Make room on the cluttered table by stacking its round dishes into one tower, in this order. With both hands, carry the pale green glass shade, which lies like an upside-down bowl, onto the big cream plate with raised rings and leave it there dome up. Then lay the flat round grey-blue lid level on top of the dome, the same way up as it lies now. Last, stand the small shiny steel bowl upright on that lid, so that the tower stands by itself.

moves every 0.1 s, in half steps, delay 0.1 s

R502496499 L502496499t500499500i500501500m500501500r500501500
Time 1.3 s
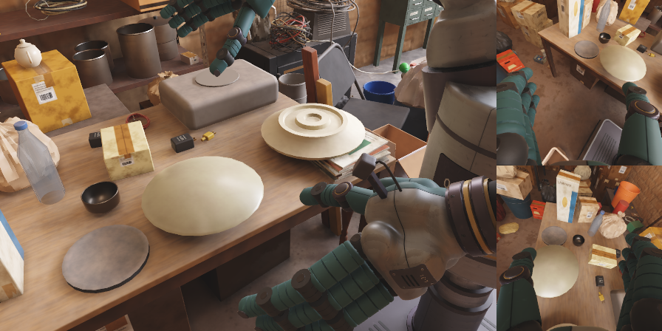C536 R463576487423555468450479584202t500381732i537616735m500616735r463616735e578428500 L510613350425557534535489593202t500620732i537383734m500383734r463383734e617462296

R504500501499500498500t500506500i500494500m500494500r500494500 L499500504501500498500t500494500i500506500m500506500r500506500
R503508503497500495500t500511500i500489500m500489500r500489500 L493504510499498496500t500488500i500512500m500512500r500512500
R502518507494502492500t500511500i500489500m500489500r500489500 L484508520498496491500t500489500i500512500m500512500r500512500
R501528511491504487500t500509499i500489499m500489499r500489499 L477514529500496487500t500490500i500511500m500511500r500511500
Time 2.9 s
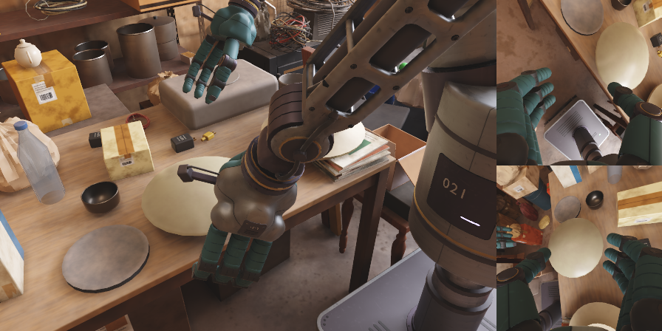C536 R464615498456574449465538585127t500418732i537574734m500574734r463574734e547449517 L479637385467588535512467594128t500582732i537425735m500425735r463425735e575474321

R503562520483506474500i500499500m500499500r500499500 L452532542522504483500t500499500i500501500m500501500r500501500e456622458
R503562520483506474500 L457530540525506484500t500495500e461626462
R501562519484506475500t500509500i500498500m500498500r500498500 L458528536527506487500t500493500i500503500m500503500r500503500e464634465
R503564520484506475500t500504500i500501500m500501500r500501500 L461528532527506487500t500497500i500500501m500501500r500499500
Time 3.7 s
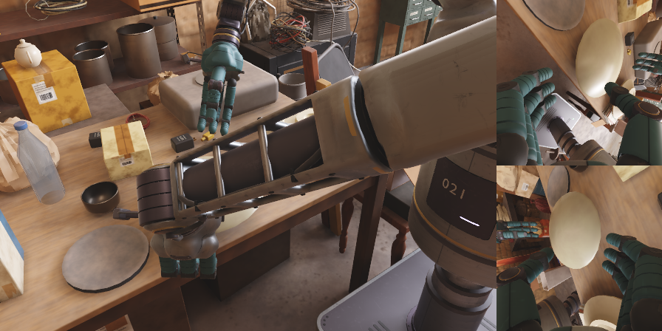C536 R464643506482570431494569572120t500424732i537573734m500573734r463573734e522481528 L461650403495576565506435576120t500576732i537428735m500428734r463428735e557523314

R502550515487506482500 L474520524521504492500t500499500
R504538509490506485500 L480518519516502494500t500500499
R504526507495504490500 L488512513511500497500t500499500
R503516505497502495500 L495506509509500498500t500501500
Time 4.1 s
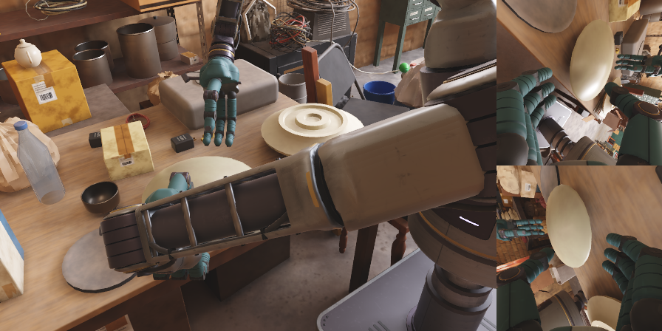C536 R464653508490565425506576565121t500424732i537573734m500573734r463573734e514499532 L456654408503566575503425566120t500576732i537427735m500427734r463427735e552543321

R503508503499502498500 L497502503
hold
L501496502
L502496501
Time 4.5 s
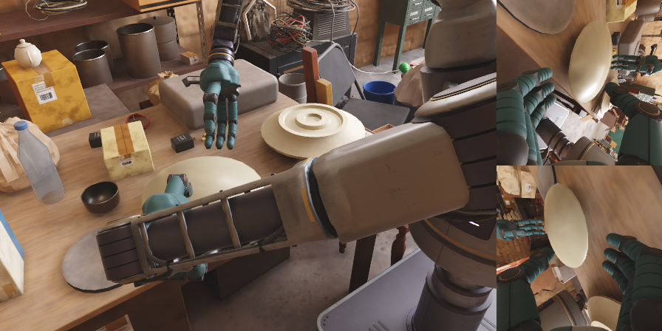C536 R464655509490564424508577563121t500424732i537573734m500573734r463573734e513504533 L455655409504564577503423564121t500576732i537427735m500427734r463427735e551548323

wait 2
R502496501
hold
L504494499
R504492499 L506492500
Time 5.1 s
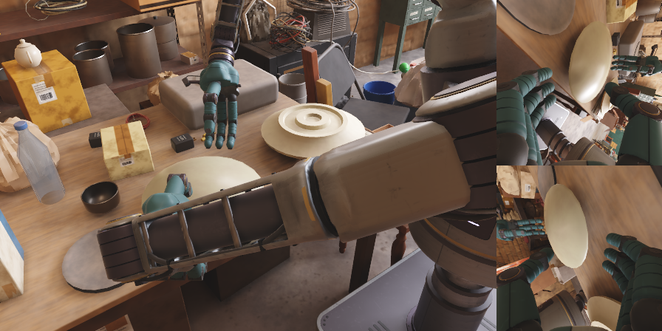C536 R464655509490564424508577564121t500424732i537573734m500573734r463573734e513503533 L455655409503564577503423564121t500576732i537427735m500427734r463427735e551548323

L506492500
hold
hold
R501500498t500501500i500499500m500499500r500499500 L502500501t500499500i500501500m500501500r500501500
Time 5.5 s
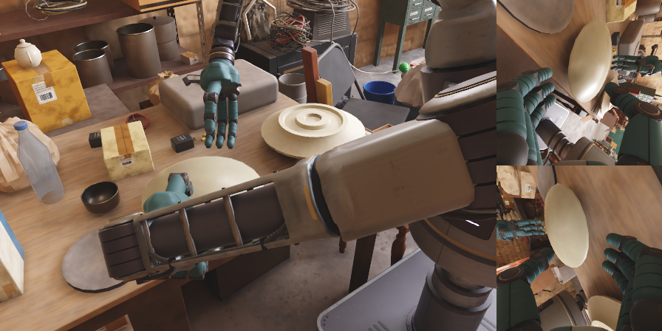C536 R464655509490564424508577564121t500424732i537573734m500573734r463573734e513503532 L456655410503564577503423564121t500576732i537427735m500427734r463427735e551547323

R502504494t500506500i500493500m500493500r500493500 L503504505t500493500i500507500m500507500r500507500
R502508492t500511500i500488500m500488500r500488500 L504508507t500488500i500512500m500512500r500512500
R501510490t500511500i500488500m500488500r500488500 L504512509t500488500i500512500m500512500r500512500
R500514487t500511500i500488500m500488500r500488500 L505518512t500488500i500512500m500512500r500512500
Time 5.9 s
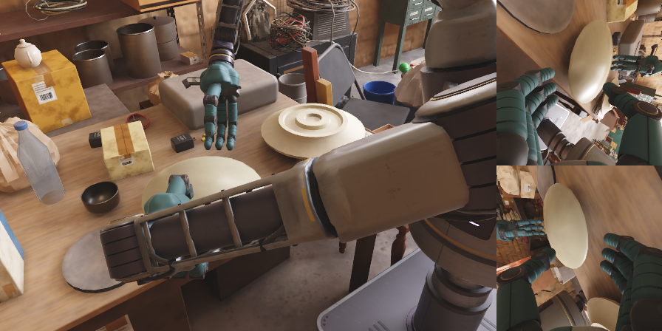C536 R464657508490564424508577564106t500431732i537565734m500565734r463565734e513504532 L456657411503564577503423564106t500569732i537435735m500435734r463435735e551548323

R500518485t500511500i500488500m500488500r500488500 L504520514t500488500i500512500m500512500r500512500
R501520484t500511500i500495500m500495500r500495500 L504522516t500488500i500505500m500505500r500505500
R499518481t500505500i500495500m500495500r500495500 L503522518t500495500i500505500m500505500r500505500
R499516481t500505500i500497500m500497500r500497500 L505522520t500495500i500504500m500503500r500504500
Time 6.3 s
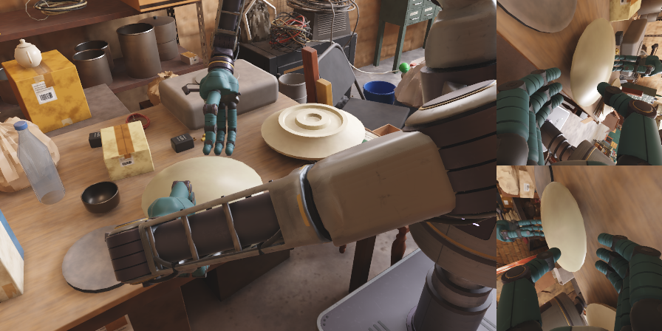C536 R463661505490564424508577564083t500443732i537554734m500554734r463554734e511507532 L456662414504564577503423564082t500556732i537446735m500446735r463446735e550551326

R499512481t500502500i500498500m500498500r500498500 L503516518t500498500i500503500r500503500
R501508482t500506499i500497500m500497500r500497500 L503510518i500502500
R499504483t500501500i500499500m500499500r500499500 L505506518t500497500i500502500m500502500r500502500
R499504483t500504499i500498500m500498500r500498500 L505504518t500499500i500501500m500501500r500501500
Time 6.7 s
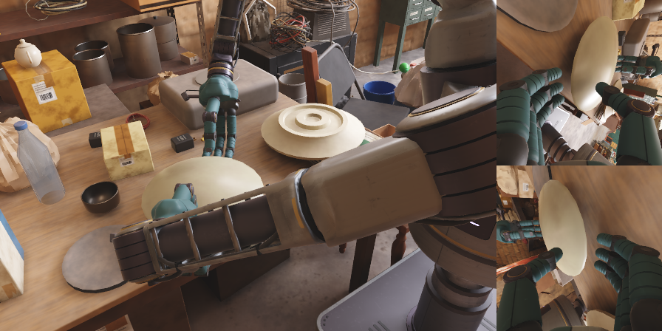C536 R463664501490564424508577564077t500446732i537551735m500551735r463551735e510509531 L456666418503564577503423564077t500554732i537449735m500449735r463449735e549554328

R499502483t500500501i500499500m500499500r500499500 L503504518
R501502482t500501500 L503502518e496518513
R501500482t500502500i500497500m500497500r500497500 L503500518t500497500i500503500m500503500r500503500
R501498482t500508500i500492500m500492500r500492500 L504498516t500491500i500509500m500509500r500509500
